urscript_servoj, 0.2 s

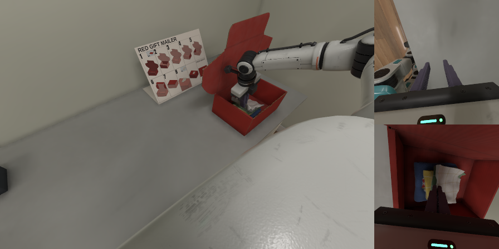R joints 98 76 -123 87 72 -69 15, 420 -600 77, 2 -34 -94, 5 -94 34, 2. L joints 110 88 -116 130 94 -78 -46, 319 321 163, 1 -18 -98, 100 6 0, 40. Torso joints 397. Base. Head -36 50. Camera 132 -45 581, 52 -38 -76, -59 -81 0
servoj([1.7176, 1.3262, -2.1460, 1.5179, 1.2614, -1.2042, 0.2556]) # right
rq_move(250) # right
servoj([1.9230, 1.5386, -2.0193, 2.2663, 1.6449, -1.3635, -0.8055]) # left
rq_move(176) # left
set_torso([0.397])
set_base([0.000, 0.000, 0.0000])
set_head([-0.6270, 0.8709])

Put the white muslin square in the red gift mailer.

servoj([1.7165, 1.3294, -2.1372, 1.5008, 1.2969, -1.1983, 0.2229]) # right
rq_move(220) # right
set_base([0.000, 0.000, 0.0002])
